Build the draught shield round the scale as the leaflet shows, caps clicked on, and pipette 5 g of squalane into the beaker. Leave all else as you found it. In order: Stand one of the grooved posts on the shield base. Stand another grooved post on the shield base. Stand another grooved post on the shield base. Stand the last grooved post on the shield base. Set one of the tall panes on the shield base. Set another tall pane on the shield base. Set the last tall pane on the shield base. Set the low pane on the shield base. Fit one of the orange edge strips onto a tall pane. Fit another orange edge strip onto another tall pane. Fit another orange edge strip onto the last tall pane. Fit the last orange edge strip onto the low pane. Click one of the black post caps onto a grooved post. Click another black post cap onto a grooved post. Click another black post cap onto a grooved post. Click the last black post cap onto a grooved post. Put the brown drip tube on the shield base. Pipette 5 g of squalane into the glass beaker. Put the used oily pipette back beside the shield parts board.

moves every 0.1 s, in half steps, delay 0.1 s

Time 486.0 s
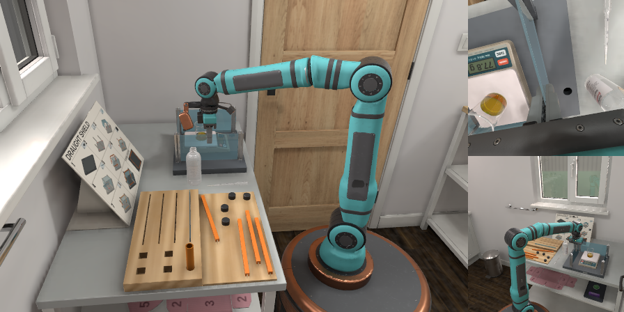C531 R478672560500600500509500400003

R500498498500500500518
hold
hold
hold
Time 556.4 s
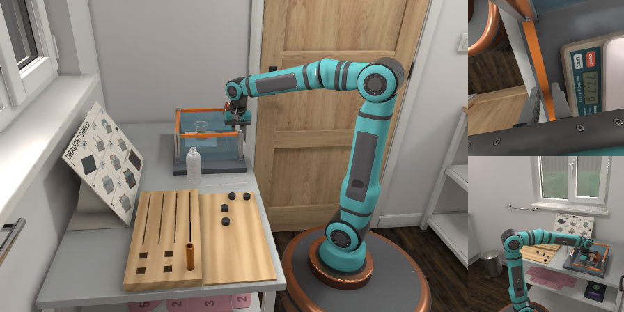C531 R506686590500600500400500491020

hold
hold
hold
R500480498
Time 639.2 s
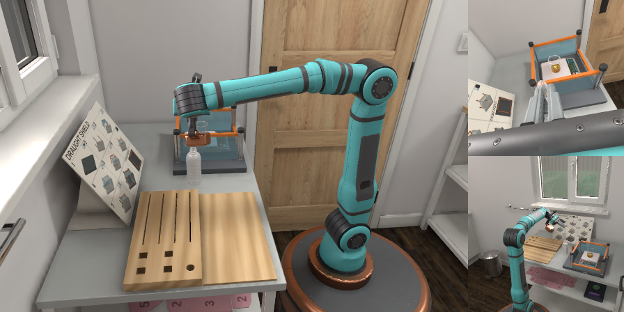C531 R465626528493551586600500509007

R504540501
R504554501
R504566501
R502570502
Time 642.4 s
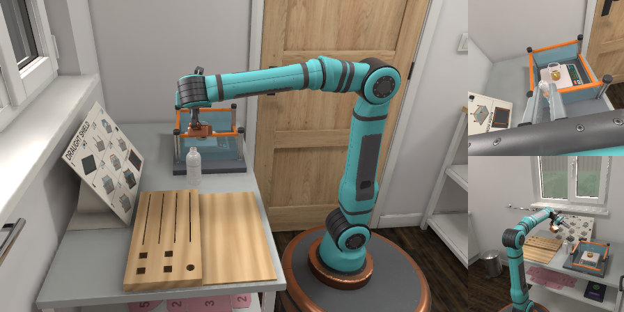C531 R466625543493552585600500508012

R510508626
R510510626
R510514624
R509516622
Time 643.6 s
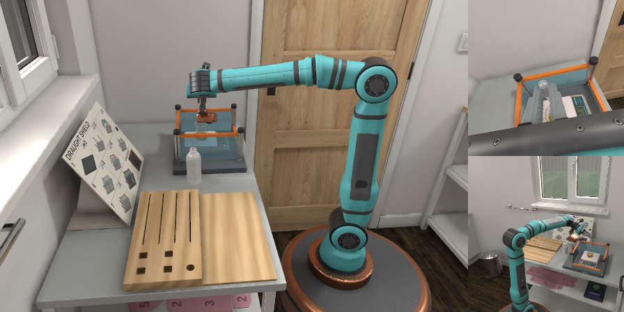C531 R468635590493551586600500509012

R502498500
hold
hold
hold
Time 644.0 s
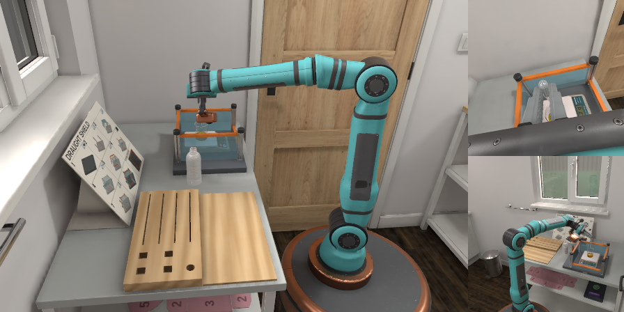C531 R468635590493551585600500509012

hold
R502498498
hold
hold
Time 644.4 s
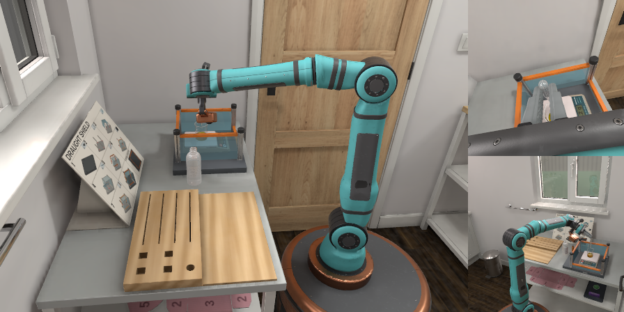C531 R468635590493551585600500509012

hold
R502498500500500500494
hold
hold
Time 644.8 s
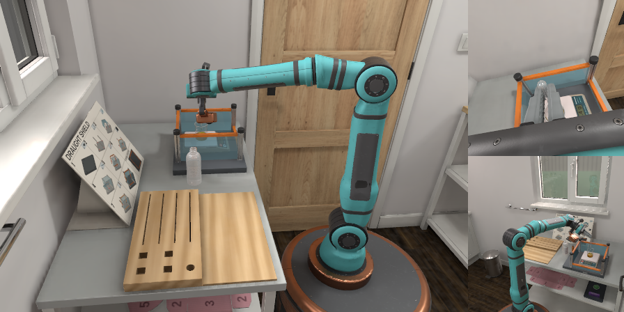C531 R468635590493551585600500509007

hold
hold
hold
hold
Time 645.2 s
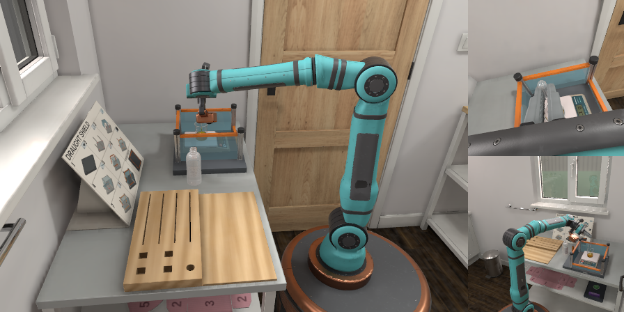C531 R468635590493551585600500509007

hold
hold
hold
hold
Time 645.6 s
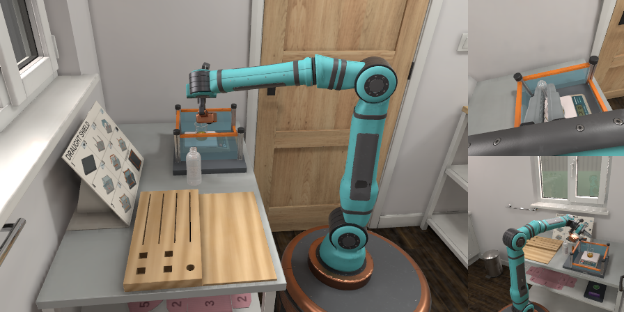C531 R468635590493551585600500509007

hold
hold
hold
hold
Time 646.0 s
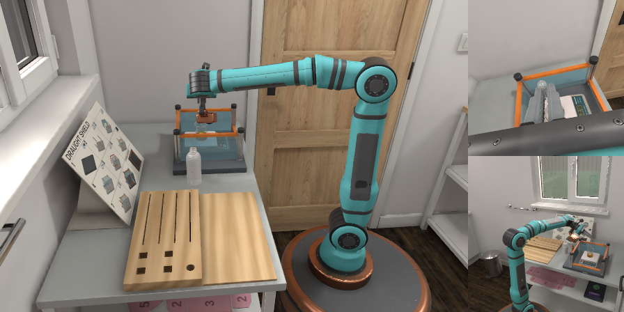C531 R468635590493551585600500509007

hold
hold
R503478491
R500462478
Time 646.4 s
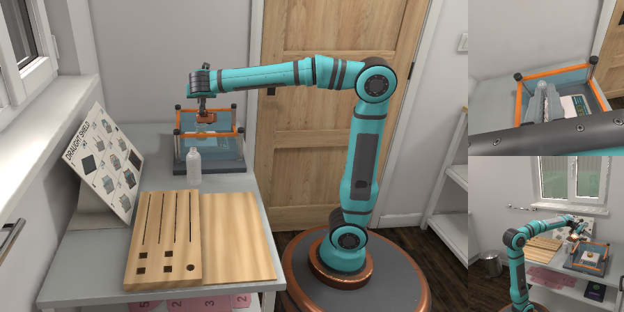C531 R468635590493551585600500509007

R498456443
R494464412
R495474389
R495478381
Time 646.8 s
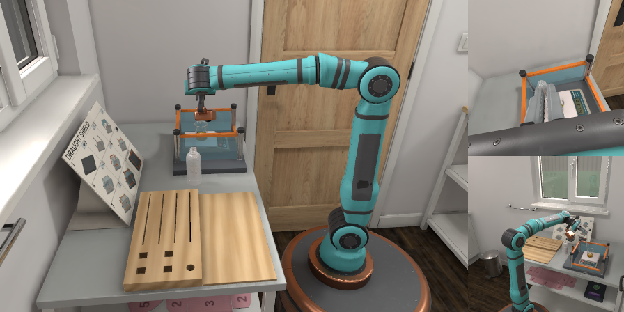C531 R468628578493551585600500509007

R495482377
R494486375
R492490375
R493492377
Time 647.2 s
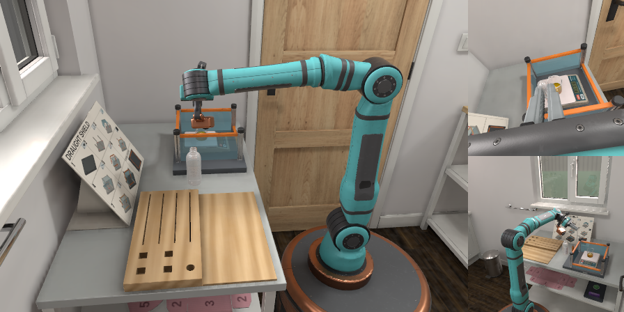C531 R466625553493551586600500509007

R493494381
R494496387
R497500411
R499506439
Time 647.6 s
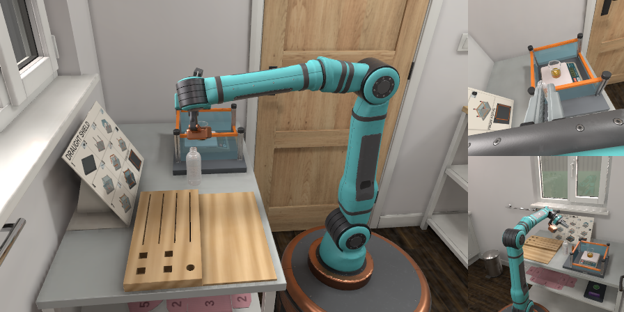C531 R465625532493551586600500509007

R501506469
hold
hold
hold
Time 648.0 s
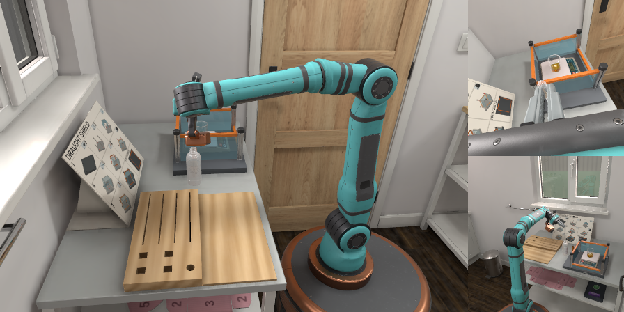C531 R464626528493551586600500509007

hold
hold
hold
R503498504
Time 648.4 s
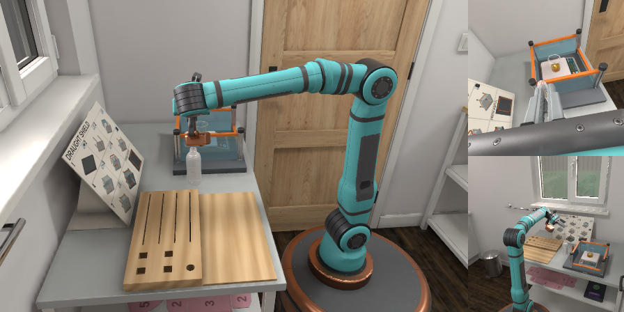C531 R464626528493551586600500509007

hold
hold
hold
R504506501
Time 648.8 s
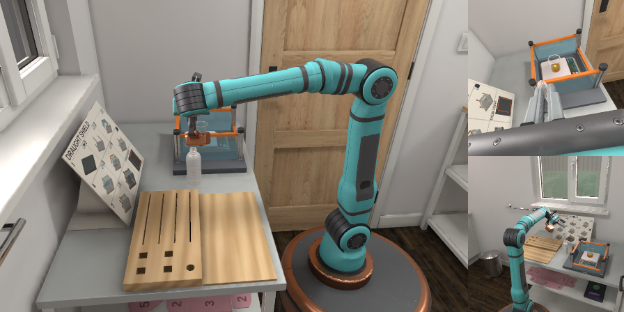C531 R464626528493551586600500509007

R506518501
R504538501502500502500
R502554502
R502566500500500500500
